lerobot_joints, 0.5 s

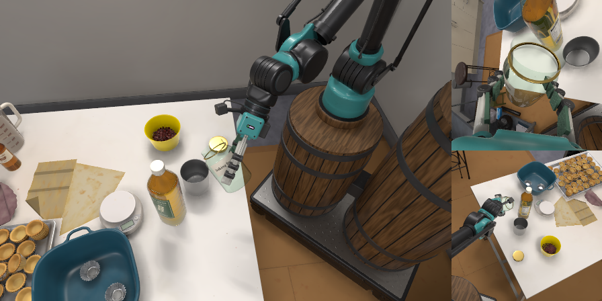R joints -78 4 124 12 51 -136, 295 575 220, -3 65 -76, 49 -65 -58, 76. Camera 47 892 864, 37 -46 -81, -78 -63 0
{"j1.pos": -78.3, "j2.pos": 4.1, "j3.pos": 124.3, "j4.pos": 12.0, "j5.pos": 50.9, "j6.pos": -135.9, "grip.pos": 65}

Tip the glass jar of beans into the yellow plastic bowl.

{"j1.pos": -88.9, "j2.pos": 12.3, "j3.pos": 130.1, "j4.pos": -11.9, "j5.pos": 47.5, "j6.pos": -130.5, "grip.pos": 57}
